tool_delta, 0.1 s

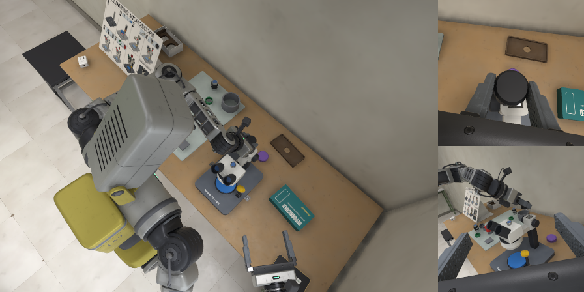R 191 810 98, -12 7 99, 99 1 12, 110. L 187 924 468, 58 70 41, 58 0 -81, 41. Base. Camera 1170, 6 90 43, 100 -7 0

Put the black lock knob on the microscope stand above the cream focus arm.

R500500500 L492518503499499501460 B500500500
